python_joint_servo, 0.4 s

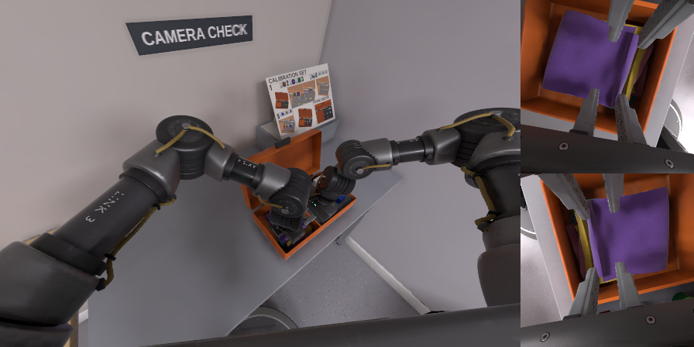R joints 94 40 -117 119 -52 -4 43, 436 -195 90, -1 28 -96, 85 51 14, 22. L joints 91 -18 -109 99 -70 -19 146, 401 -122 89, 25 -14 -96, -85 -51 -15, 22. Torso joints 813. Base. Head -5 46. Camera 130 -8 660, 69 -6 -72, -9 -100 0
right.servo_j([1.644, 0.692, -2.034, 2.082, -0.904, -0.077, 0.756])
right.gripper.move(0.022)
left.servo_j([1.585, -0.308, -1.901, 1.720, -1.221, -0.326, 2.541])
left.gripper.move(0.022)
torso.move(0.813)
base.move(0.000, 0.000, 0.000)
head.move(-0.087, 0.804)

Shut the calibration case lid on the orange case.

right.servo_j([1.726, 0.685, -2.028, 2.100, -0.927, -0.008, 0.803])
left.servo_j([1.658, -0.291, -1.858, 1.751, -1.236, -0.262, 2.557])
torso.move(0.812)
